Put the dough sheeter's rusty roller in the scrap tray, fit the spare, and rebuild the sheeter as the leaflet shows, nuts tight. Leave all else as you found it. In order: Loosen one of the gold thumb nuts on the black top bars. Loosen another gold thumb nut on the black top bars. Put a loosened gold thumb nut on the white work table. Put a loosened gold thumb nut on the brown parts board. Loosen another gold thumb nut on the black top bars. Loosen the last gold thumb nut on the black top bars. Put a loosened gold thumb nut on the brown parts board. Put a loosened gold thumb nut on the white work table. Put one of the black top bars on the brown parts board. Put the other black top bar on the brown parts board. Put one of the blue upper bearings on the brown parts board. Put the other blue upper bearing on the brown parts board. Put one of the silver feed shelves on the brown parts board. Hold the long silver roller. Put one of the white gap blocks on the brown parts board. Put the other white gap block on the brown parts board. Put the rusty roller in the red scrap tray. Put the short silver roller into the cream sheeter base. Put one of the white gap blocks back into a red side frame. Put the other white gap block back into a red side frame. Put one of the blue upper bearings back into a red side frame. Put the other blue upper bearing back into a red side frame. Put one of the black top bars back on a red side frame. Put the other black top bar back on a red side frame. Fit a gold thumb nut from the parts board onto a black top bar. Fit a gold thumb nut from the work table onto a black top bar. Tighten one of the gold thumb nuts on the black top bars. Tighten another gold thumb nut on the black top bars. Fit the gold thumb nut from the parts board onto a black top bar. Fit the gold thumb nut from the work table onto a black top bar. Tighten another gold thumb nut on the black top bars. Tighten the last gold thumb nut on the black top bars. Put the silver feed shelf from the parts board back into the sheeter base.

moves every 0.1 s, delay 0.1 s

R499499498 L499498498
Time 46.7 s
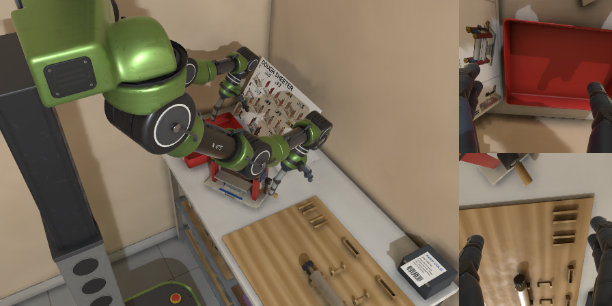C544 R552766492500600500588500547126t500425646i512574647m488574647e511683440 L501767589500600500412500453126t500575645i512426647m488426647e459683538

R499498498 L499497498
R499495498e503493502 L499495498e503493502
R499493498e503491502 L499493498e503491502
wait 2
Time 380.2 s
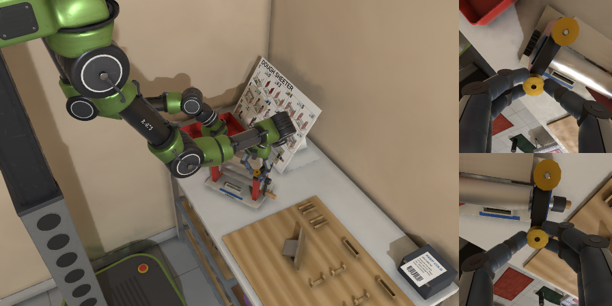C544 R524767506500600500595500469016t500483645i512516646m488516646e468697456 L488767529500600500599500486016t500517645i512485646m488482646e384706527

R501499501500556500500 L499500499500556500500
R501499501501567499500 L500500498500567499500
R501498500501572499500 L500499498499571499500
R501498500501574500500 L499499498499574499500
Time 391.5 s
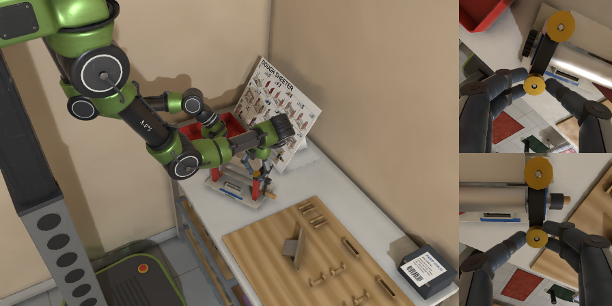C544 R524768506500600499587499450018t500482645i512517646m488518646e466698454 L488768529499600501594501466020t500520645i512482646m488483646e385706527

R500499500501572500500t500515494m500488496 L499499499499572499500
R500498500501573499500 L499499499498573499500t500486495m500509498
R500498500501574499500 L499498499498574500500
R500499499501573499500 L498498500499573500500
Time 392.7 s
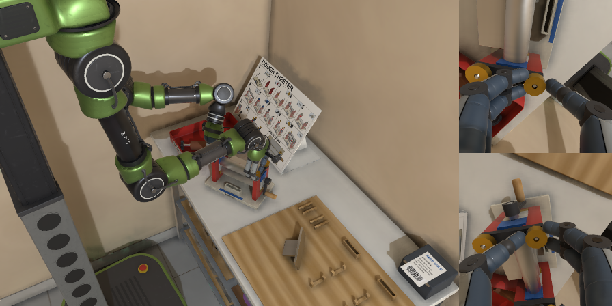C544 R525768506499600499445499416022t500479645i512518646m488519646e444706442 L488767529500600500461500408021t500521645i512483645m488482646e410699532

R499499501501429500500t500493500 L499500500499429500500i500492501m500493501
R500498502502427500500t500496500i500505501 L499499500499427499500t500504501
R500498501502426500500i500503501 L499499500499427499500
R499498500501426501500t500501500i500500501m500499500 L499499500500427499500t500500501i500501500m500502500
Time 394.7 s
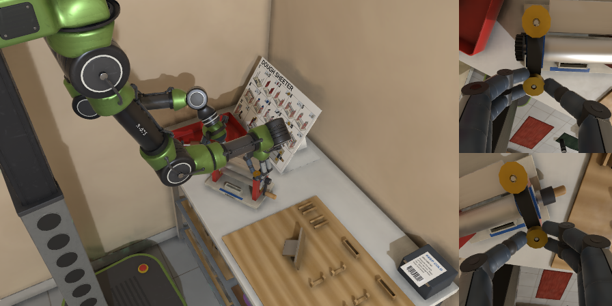C544 R525768506500600499563499422017t500482645i512516646m488516646e462700451 L488768529499600501576501435017t500517645i512484646m488482646e388705528

R500499500501574500500 L498499499498575500500
R500499499501574499500 L498499500499575500500
R500499499501573499500 L497499500499573500500
R499499499501571498500 L497499501499571501500
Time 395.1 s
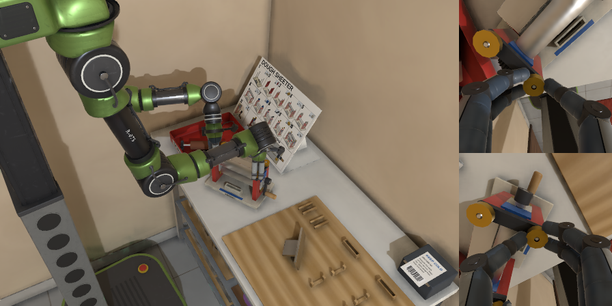C544 R525768506499600498487498401016t500483644i512516646m488516646e451704445 L488768529501600501504501400017t500518645i512485646m488483646e400702531

R499498500501557498500t500507498i500496499m500495498 L497499501499558501500t500493498i500504499m500504499
R499498500501536498500t500501500i500501500m500501500 Lt500499500i500500501m500499500
R499499500501506499500t500499500i500502500m500502500 L498499501499506501500t500501500i500498500m500498500
R498499500500475499500t500497500i500503500m500502500 L499499501500475501500t500502500i500497500m500497500
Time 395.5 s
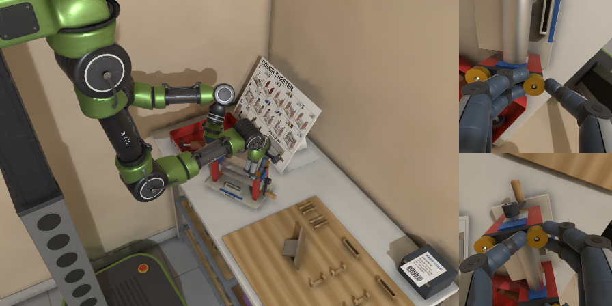C544 R525768506499600500435499424019t500482645i512517646m488517646e444706442 L487768528501600500449500414019t500519645i512484647m488482646e411698532

R498499500500452500500t500496500i500503500m500503500 L499499501500452500500t500503500i500496500m500496500
R498499500500437500500t500493500i500507500m500508500 L499499500500438500500t500507500i500492500m500494500
R499499501501431500500t500492500 L499499500500431500500t500507500i500493500
R499498501502427500500t500495500i500505500 L499499499500428500500t500505500m500496500
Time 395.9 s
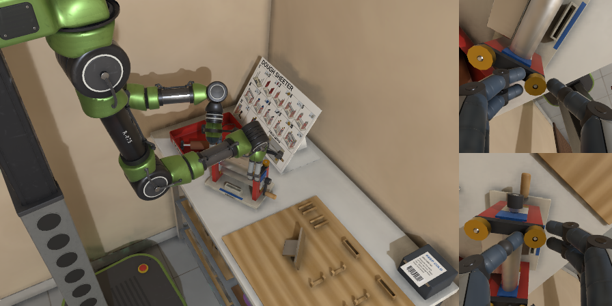C544 R524768506499600498479498402029t500476645i512522646m488522646e447705443 L488768529500600501497501400029t500524645i512478646m488477646e405701532

R500498501502427500500m500503500 L499499499500427499500i500497500
R499498501501426500500 L499499499500427499500
R499498500501427500500t500506500i500494500m500494500 L499499500500428498500t500493500i500505500m500506500
R498498500500429501500i500497500m500496500 L500499500500430498500t500494500i500504500m500504500
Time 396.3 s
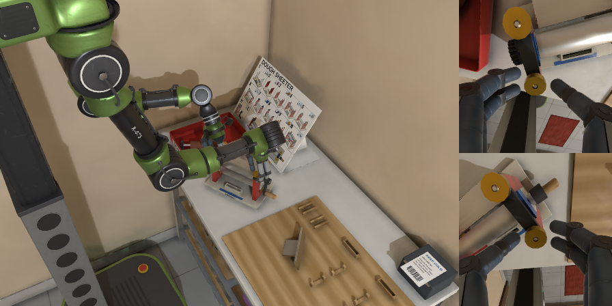C544 R525768506501600499556499417036t500472645i512525646m488526646e458702448 L488768529498600501570502429036t500527645i512474646m488474646e392704529

R498498500500436501500t500504499i500497500m500496499 L500499499500436497500t500495498i500504499
R498498500500456502500t500504500i500496500m500496500 L501498499500456497500t500495500i500505500m500504500
L501498498500477498500
R499499500500492501500t500503501i500496501m500497501 L500499499m500504500
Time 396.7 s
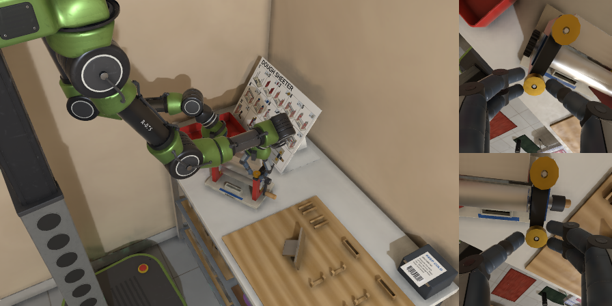C544 R524768506501600500595500468025t500479645i512520646m488521646e467698455 L488768529500600500599500485023t500520645i512480646m488479646e384706527

R499500500500504500500t500503501i500496501m500496501 L499500499500504500500t500498500i500504500m500504500
R499500500499523500500t500502500i500498500m500498500 L498500499500523500500t500496499i500503499m500503499
R500500500499543500500t500508497i500495498m500494498 L498500499500543500500t500491497i500507498m500507498
R499500500500559500500t500513494i500492496m500490495 L499500499500559500500t500486494i500510496m500509496
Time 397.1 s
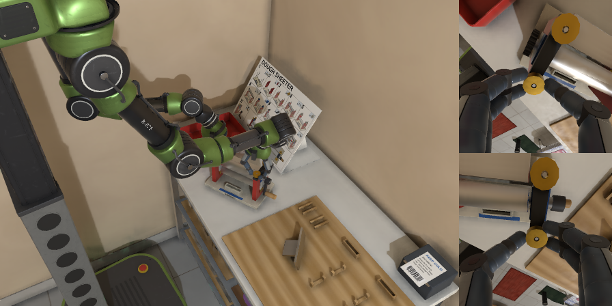C544 R524768506500600500591500459020t500481646i512517647m488519647e468697455 L488768529500600500597500476018t500518645i512483646m488482646e384706527

R499499500500568499500i500492497m500489496 L499499499499567500500m500508497
R500498500501571499500t500514495i500491497m500489496 L499499499499571499500t500485494i500509497m500509497
R500498500501573499500 L498499500499573499500
R500498500501573499500 L498499500499574499500
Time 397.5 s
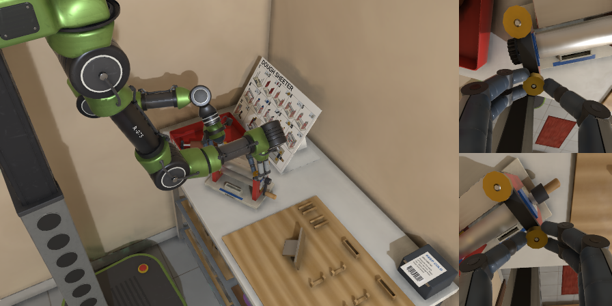C544 R525768506500600499541499409016t500483644i512515645m488516646e459702449 L488768529500600501557501418016t500517645i512484646m488483645e391705529

R499498500501573499500m500490497 L498499500499574500500
R499498499501571499500 L498499501499572501500
R499498500501568499500t500512495i500493498m500491497 L499499501499569501500t500487495i500508497m500508497
R500498500501552498500t500506498i500497499m500496499 L499498501499552501500t500494498i500504499m500504499
